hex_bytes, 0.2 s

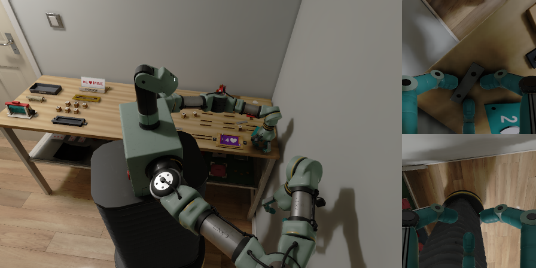R 307 759 413, 0 100 1, -68 1 -73, 36, tips 0 -26 133, 23 13 133, -23 13 133. L 391 988 943, 0 100 0, -96 0 27, 36, tips 0 26 133, 23 -13 132, -23 -13 133. Base. Camera 990, 3 69 72, 100 -5 0

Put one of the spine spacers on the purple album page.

800800800800800800BDF80080080080080080080080080080680180D800800800BEB800800800800800800800800800800800800
